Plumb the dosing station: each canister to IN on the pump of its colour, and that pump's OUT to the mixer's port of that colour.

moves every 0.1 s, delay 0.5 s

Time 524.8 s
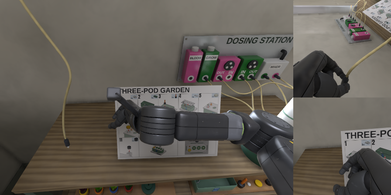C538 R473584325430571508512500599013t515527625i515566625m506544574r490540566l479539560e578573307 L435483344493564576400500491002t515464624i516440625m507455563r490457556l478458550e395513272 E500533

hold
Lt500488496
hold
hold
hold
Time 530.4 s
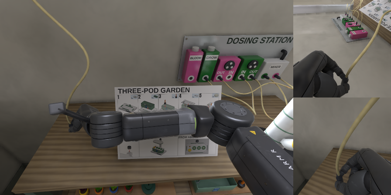C538 R441584322433574500483484597001t515536624i517558625m506544568r490540560l479540554e557560311 L436484347489563577401494491002t515464624i516440625m507455563r490457556l478458550e397513273 E500533

R528454512518489485500m500501498r499501499l500501499e521472489 L509508515502500509500
R529456514518489484500 L509508515502500509500
R529459517518489484500 L509510516502500509500
R530457520519489484500r500502499 L509508516502500509500
R530460522519489485500 L509509515502500510500
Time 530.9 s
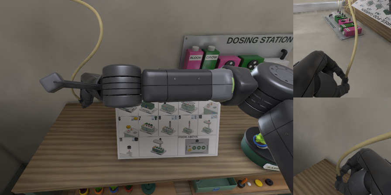C538 R454562327451586513461465585001t515536624i517558625m506544565r490541557l479540552e566539308 L438487352482561578402484490002t515464624i516440625m507455563r490457556l478458550e400512275 E500533

R531461525519489485500 L509509515501500510500
R530463528519489485500 L509508515501499509500
R531465531519490485500e512490491 L508508516502499509500
R531466534519490485500 L509508516502500509500
R531468535519489484500 L508508515502500509500
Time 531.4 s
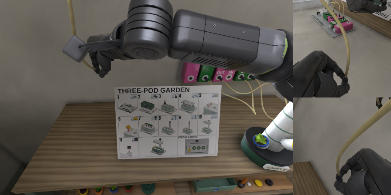C538 R470539337471589536434454560001t516536624i517558625m506545563r490543556l478541551e578525301 L442492362473555579406468489002t515464624i516441625m507455563r490457556l478458550e406511280 E500533

R531469536518489484500 L508508514501500509500
R532469537519489485500 L507508512501500508500
R531470536519489485500 L507506511502500507500
R530470535519490485500 L506505509502500506500
R529471534517490486500 L505504508501500505500
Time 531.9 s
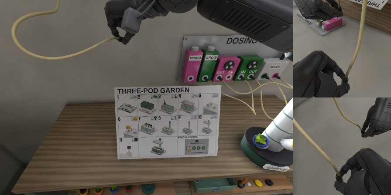C538 R483523352482580557416457534001t516536624i517558625m506545563r490543556l478541551e583521298 L444497370464549580411455488002t515465624i516441625m507455563r490457556l478458550e411511283 E500533

R525476529515492488500 L504504507501500505500
R519482522512493490500 L504504506501500504500
R511488512508496494500 L502502503
Rt505527488 L500500500500500501500
hold
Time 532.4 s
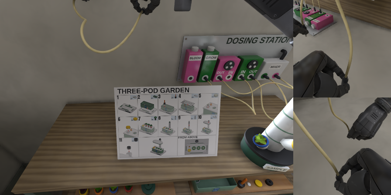C538 R498508371488562577404473506001t516536624i517558625m506545563r490543556l478541551e583522298 L447501376458542581418444487002t515465624i516441625m507455563r490457556l478458550e416511286 E500533

hold
hold
hold
hold
hold
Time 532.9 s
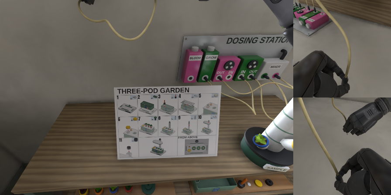C538 R505500382487550586401486493001t516536624i517558625m506545563r490543556l478541551e579522299 L448502379456539581421440486002t515465624i516441625m507455563r490457556l478458550e419511288 E500533

B500499500
B500495501
B500487501
B500479502
R506499499500500500500 B501471502
B501464503
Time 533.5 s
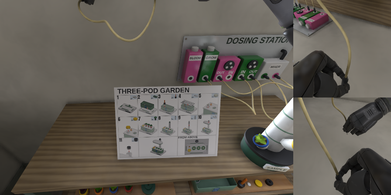C538 R505500382487550586401486493001t516536624i517558625m506545563r490543556l478541551e579522299 L448502379456539581421440487002t515465624i516441625m507455563r490457556l478458550e419511288 E500533

B501457504
B501451505
B502446505
B502441505
B502437506
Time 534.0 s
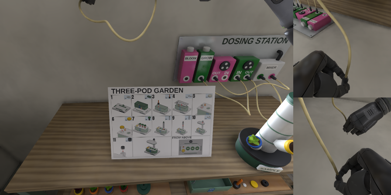C538 R506500382488550586401487494001t516536624i517558625m506545563r490543556l478541551e579522299 L449502379456539581421440487002t515465624i516441625m507455563r490457556l478458550e418511288 E500533

B501433506
B501432506
B502429506
L500498498 B502428507
R500499499 B502428507
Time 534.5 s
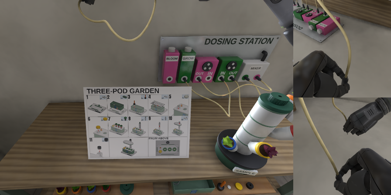C538 R506500382488550586401487493001t516536624i517558625m506545563r490543556l478541551e577522299 L448502379456539581421440487002t515465624i516441625m507455563r490457556l478458550e416511288 E500533

B502430506
B502431506
B501434506
B501437506
B501442505
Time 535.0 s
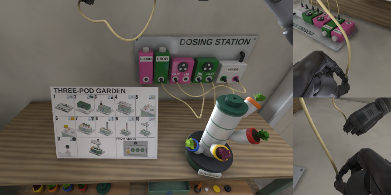C538 R505500382488550586401487493001t517536624i517558625m506545563r490543556l478541551e579522299 L448502379456539581421440487002t515465624i516441625m507455563r490457556l478458550e419511288 E500533

B502447505
Rt503525490i504475488 B501453504
Rt502517494i502482493l500501500 B501460503
Rt501511497i501487496 B501467503
Ri502488496 B501474503
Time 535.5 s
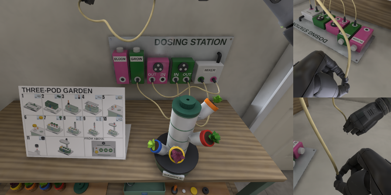C538 R505500382487550586401486493001t517536624i517558625m506545563r490543556l478541551e579522300 L448502379456539581421440486002t515465624i516441625m507455563r490457556l478458550e418511288 E500533

B500481502
Rt500513496 B500489501
hold
hold
hold
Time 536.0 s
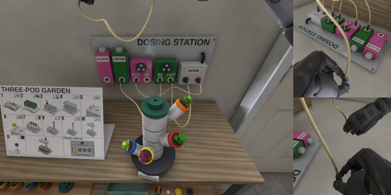C538 R505500382487550586401486493002t518534624i516558626m506545563r490543555l478542551e577522299 L448502379456539581422439487002t515465624i516441625m507455563r490457556l478458550e416511288 E500533

hold
hold
hold
hold
hold
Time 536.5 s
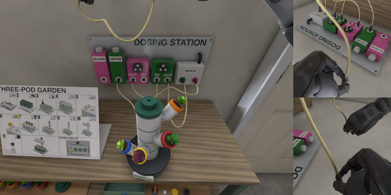C538 R505500382487550586401487493003t518534625i516558625m506545563r490543555l478542551e579522299 L448502379456539581421440486002t515465624i516441625m507455563r490457556l478458550e419511288 E500533

hold
R500510503t499513496 L502509504
R501523508499500500500 L506521510499500501500
R502538514498499500500 L510535517
R502546516497499500500 L512542520498501501500
R503553514496499501500e510527507 L511550516498501501500
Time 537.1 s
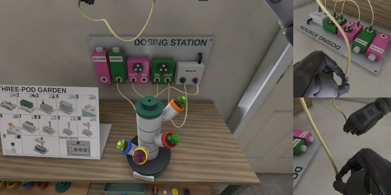C538 R505500382488550586401487493003t518534625i516558625m506545563r490543555l478542551e579522299 L448502379456539581421440487002t515465624i516441625m507455563r490457556l478458550e419511288 E500533

R503554509495499501500 L509553510497501502500e492524509
R504556503495498500500 L506555503497501502500e488523507
R504556499494498500500 L504555499496502502500e487521505
R504559498493498500500 L503559498496502503500i502514495
R503557499493498501500t498513496i502487495 L503558499495502503500
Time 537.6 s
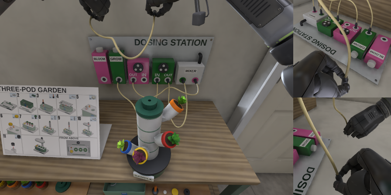C538 R506516388487553584401486493003t517534625i516558625m506545563r490543555l478542551e581529302 L452517386456541580422439488002t515465624i516441625m507455563r490457556l478458550e419517292 E500533

R502558499492498501500 L502558499495502503500
R501557499492498501500 L500556498494502503500
R498557499492497501500 L497557498495502503500e494524504
R494555500492497500500 L493555500495502503500e494522502
R486551502494498500500 L485551502496501502500e492523501
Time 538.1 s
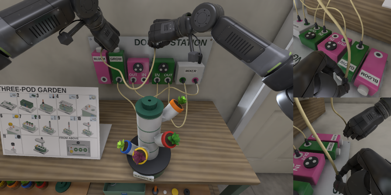C538 R507545389484561578401485492003t517534625i516558625m506545563r490543555l478542551e588543304 L454546388456543579425435494002t515465624i516441625m507455563r490457556l478458550e413529295 E500533

R478544505496499500500 L478543505497501501500e490522499
R476533505 L476533505e489517497
R478521505t501514496 L479521505
R483513503 L484513503
R488511502 L488510502
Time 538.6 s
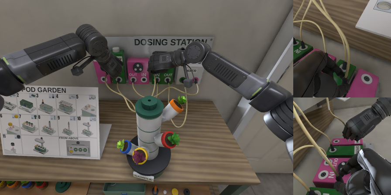C538 R506574389481570568402483490003t515534625i516558625m506545563r490543555l478542551e589558304 L453574388456548576428431502002t515465624i516441625m507455563r490457556l478458550e409541296 E500533

R494505501 L493505501
hold
hold
hold
hold
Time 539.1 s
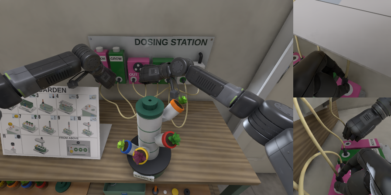C538 R496588392480572566402483490003t515534625i516558625m506545563r490543555l478542551e581565307 L443588391457550575428431504002t515465624i516441625m507455563r490457556l478458550e405548295 E500533

hold
R500498499 L501498498
hold
hold
L500498499
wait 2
R501499500499504500500t502516495i502486495 L501499501501499500500t501486496i503516494
R501499502498507500500t502516494 L502499503501498499500
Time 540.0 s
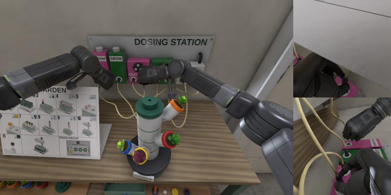C538 R495589392480572567402483490003t515534625i516558625m506545563r490543555l478542551e579566307 L442589391457550575428431504002t515465624i516441625m507455563r490457556l478458550e404549295 E500533

R501499503497509500500e497489502 L502500505501497498500
R501499503497508500500 L501499505500497498500
R501499503498505500500 L501499505500498498500
R500499504 L501498504
R501499504500500499500 L501499504500500501500
R501499505500499497500 L501499505500501503500
R502499506500498493500 L501499506499502508500
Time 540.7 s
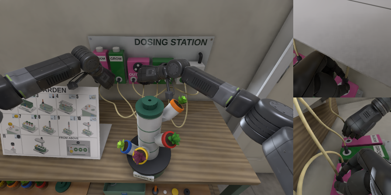C538 R495589393485574566402482497002t516535624i516558625m507545563r490543555l478542551e578564308 L442589392456549575427432502002t515465624i516441625m507455563r490457556l478458550e405550295 E500533

R502499508500497488500 L501499508498502512500t501484494i503518493
R503500509500497484500t501518494i503482493 L502500509498502516500t501480493i503521492
R503500510500498484500t501522492i504479491 L502501509499502517500t501477491i504524490
R503501508500499489500t501525490i505475489 L501501507499501512500t501474489i504527487
R504500506t501527488i505473487 Lt501471487i506529485
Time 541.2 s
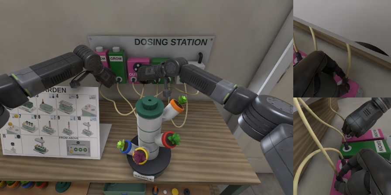C538 R495589396489575565401484502002t516535624i516558625m507545563r490543555l478542551e576562308 L442589395455550574427432501002t516465624i516441625m507455563r490457556l478458550e407550297 E500533

Rt501530486i505470484 Lt500468485i506532483
R505500505501501499500t501532485i506469483
Rt501531485
hold
hold
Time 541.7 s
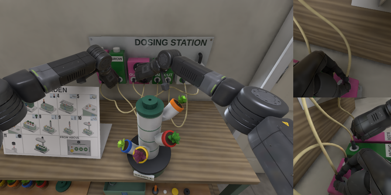C537 R495589399502576565400505497001t518535624i517558625m506545563r490543555l478542551e565557311 L442589398447542574444418506001t518464624i516442625m507455562r490457556l478458550e417548302 E500533

R502499501t500516494i502483493 L500499501t499484494i502517493
R500499498t500499500i500499500 L500499498t500501500i500501500
R500499496502501500500i500501500 L500499496501499500500i500499500
R501499493503501500500t500499500i500501500 L501498494501498500500t500501500i500498500
R501498490504501500500t500499500i500502500 L501499491502496500500t500501500i500498500
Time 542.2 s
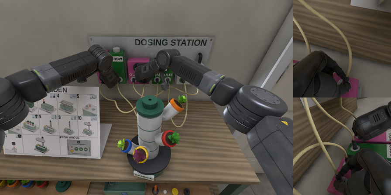C537 R495589399503576565400507497001t518536624i516558625m506545563r490543555l478542551e565557311 L442589398446542573444417506001t518464624i517442625m507455562r490457556l478458550e417548302 E500533

R499498488504500500500t500498500i500502500 L501499489502496500500t500502500i500498500
R499498488504500500500t500497500i500502500e511496498 L501499489502496501500t500502500i500497500
R499499490503500500500 L501499492501496500500i500499500
R500499494m500500502r500499502l500499501 L501499495t499502500m500501505r500502504l501502502
R500500497501500500500t499499500m500499505r500498504l500499502 L500499498500499500500t498501500i499500500m500501506r500501503l500502505
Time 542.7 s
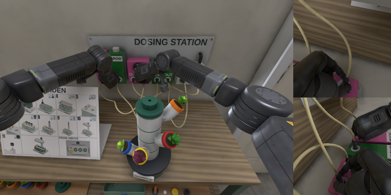C538 R495589396504574567400507498005t517533624i516561626m507545563r490543555l478542551e568556309 L442589396445541573444417504005t518467625i516439625m507455563r490457556l478458550e415548300 E500533

Rt498499500m500497506r500496505l501498505 L500499499i499499500r500502506l500501504
Rm500499504r500498506l501499503 Lr500501503l500501506
Rm500500502r500499504l501498505 Lm500502504r500503504
Ri499501500m500500502r500499503l501499504 Lt499494500i500505500m499500506r500501505l501501504
Rm500500502r500500502 L500499498
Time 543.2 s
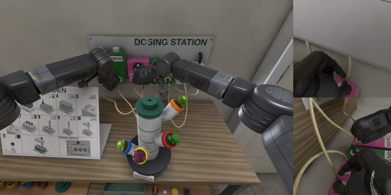C538 R494589393504571571400507499009t517530624i516563626m507545563r490543556l478542551e573555309 L442590392441539570444417499008t517470625i516437625m507456565r490458557l478460551e413547300 E500533

Rm500500502r500500502l500500502 L500499498500500499500t499494500i500505500
Rm500500502 Lt500494500i501506500m500500501
Rm500500502r500500502l500500501 Lt500494500i501505500
Rm500500502 Lt500498499i500502499
Rm500500502 Lt502483494i503517494m500500498r500500499l500499499
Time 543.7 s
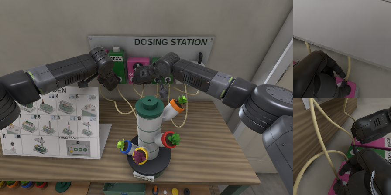C538 R494589393504570571400507499009t515530624i515564626m507543569r490539563l479539558e573555309 L442590392440539570444417499005t515468625i515438626m506457572r490460565l478461559e413547299 E500533

Rm499500502 Lt504467485i506532485m500500497r500500497l501500498
L501498499t506458476i509541475m500500497l501500497
L502497499m500500497r500500497l501500497
Rm500501501 L502496501500500499500m500500497r500500497
R501499499 L502496504500500497500t505461479i508537478m500500497r500500497l500500498
L501496506500500495500t505461478i508537477m500500497r500500497l500500498e503499501
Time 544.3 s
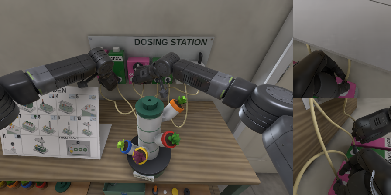C538 R494589393504570571400507499009t515530624i515564626m507543573r490540566l479539560e573555309 L442590392441540570444417499000t515462625i517443626m506456573r490460566l479461559e413547299 E500533

L500497507500500494500t506457475i509541473m500500497r500500497l500499498e501498499
L499497507501500495500t506455473i509542471m500500497l500499498
Lm500500497r500499498l500499498
L498499506501501499500m500500497r500499498l500499498
hold
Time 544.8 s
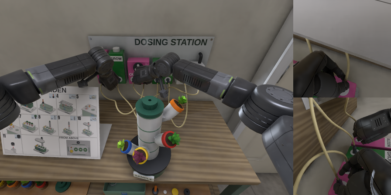C538 R494589393504570571400507499009t515530624i515564626m506544574r490540566l479539560e573555309 L443589393442542570442419500000t516461625i516444626m506456569r490460561l479461555e413547300 E500533

Lt505458473i509545470m500499498r500499499l500499499
hold
L498498506501500499500
L495497506501500494500r499499499
L493496507501500488500
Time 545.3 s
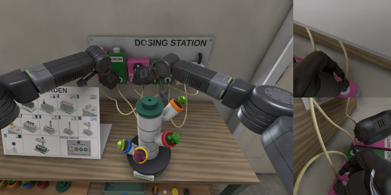C537 R494589394504570571400507499009t515530624i515564626m506544574r490540566l479539560e573555310 L443589394445545570437422500000t517458624i517442626m506456564r490459557l478459552e413547300 E500533

L492495509501500484500
L493495510501499483500
L494495510501499483500
L495496510502499485500
hold
L496497509503500496500
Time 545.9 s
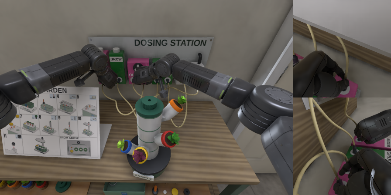C537 R494589394504570571400507499009t515530624i515564626m506544574r490540566l479539560e573555310 L442589394450551570429429501000t517456623i517440626m506455563r490458556l478459551e409549299 E500533

hold
hold
L498497509502499501500
L497498508502499508500
L496498508503499515500
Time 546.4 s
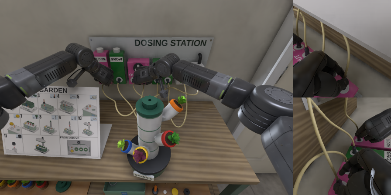C537 R494589394504570571400507499009t515530624i515564626m506544574r490540566l479539560e573555310 L442589395462561569416446501000t517454623i517438627m506455563r490458556l478459551e406552297 E500533

L497498509503499520500
L497499510503499521500
L498499510503499521500
L499499507502499520500
L498499507502499514500
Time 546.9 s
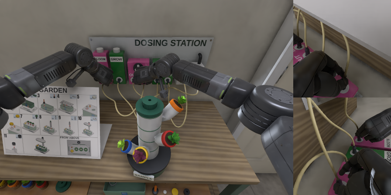C537 R494589394504570571400507499009t515530624i515564626m506544574r490540566l479539560e573555310 L441588395461560570417445501000t517453622i517437627m506455563r490458556l478459551e406552297 E500533

hold
hold
Rt500502500i501496500 L497498505
R499500501t500505500i501493500 L498499502e499496499
L499499498
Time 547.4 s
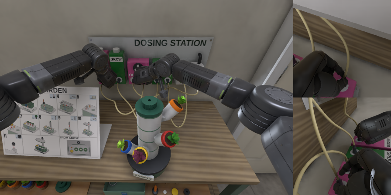C537 R494589394504570571400507499009t515530624i515564626m506544574r490540566l479539560e573555310 L441588395443543570441419502000t516453622i517437627m506455563r490458556l478459551e415548302 E500533

Rt499504500i500493500 L500499495
Rt500504500i501494500 L501499495
Rt500499500i501493499 L501498497
R501498498500501501500t501509497i502490496m500500499r500501499
Rt502526489i505475487m500500497r500501498l500500498
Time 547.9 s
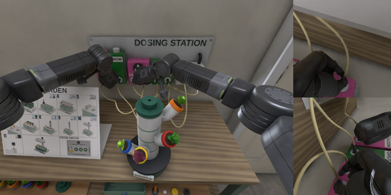C537 R494589394504570571400507499006t515531624i516561626m506544574r490540566l479539560e573555310 L441588395441541570444417501000t516453622i517437627m506455563r490458556l478459551e415547301 E500533

Rt505541478i508464476r500500497l501500497
Rt505541478i509462475m500500497r500500497
R501497498t504533484i507468481m500500497r500500497l501501497
R502496499t502525490i505475488m500500497r500500497
R503496501500500502500t502520492i504479490m500500497r500500497l500500498
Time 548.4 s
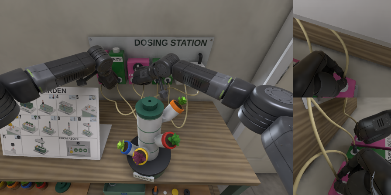C538 R494590393504571571400507499001t516533625i517554626m506544574r490540566l479539560e573555309 L441588393441540570444417500000t514453622i516437627m506455563r490458556l478459551e414546299 E500533

R504496504500500504500t502521492m500500497r500500497l500500498
R505497506501500506500t502525489i505474487m500500497l500500498 Lt507464476i510550469r500499500
R505498507501500506500t503530487i506470484m500500497r500501497l500501498
R505499507t503534484i506466481m500500497l500501498
R505499506501501502500t504537480i508463477m500500497
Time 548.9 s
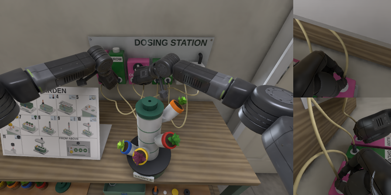C538 R494589393504571570400506499000t516536624i516554626m506544569r490540561l479540555e574555309 L441588393441540570444417500000t514453622i516437627m506455563r490458556l478459551e414546299 E500533

R504499506t505541477i509460473m500501498r499501499l500501499
Rt505543475i509458471l500501499
Rr500501499
Rr500501499
R504499506501501504500
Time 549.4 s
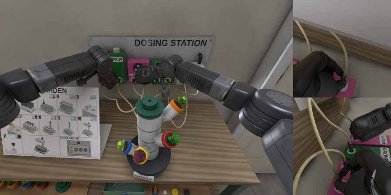C537 R495589394498571570400499499000t516536624i517553626m506544564r490541557l479541552e575558309 L441588394441540570444417499000t512453622i516437627m506455563r490457556l478459551e414546300 E500533

R503500507501501510500
R504501508501500515500
R507500510502500517500
R508499510502501517500
R508499510502502516500
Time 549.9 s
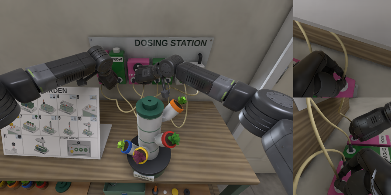C537 R495589395498571570400498499000t516537624i517554626m506545563r490542556l478542551e575558309 L441588394441540570444417499000t512453622i516437627m506455563r490457556l478459551e414546300 E500533

R506500510501502512500
hold
R504499507502501502500
hold
hold
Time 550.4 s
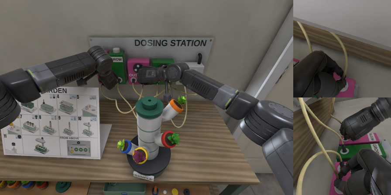C537 R495589396480569570404473499000t517538624i517554626m506545563r490542556l478542551e580569308 L441588394441539570444417499000t512453622i516437627m506455563r490457556l478459551e414547301 E500533

R503499505 L502500498t508466478i509547473
R502499501 L503500497t506480489i506536483m500501503r500501502l500501501
R500499498 L504500497t504504499i502512495m500501507r500502507l501501503
R499499495 L504500496t503518502i499497499m500502509r500502508l501502507
L507496492t503517501i499493499m500500508
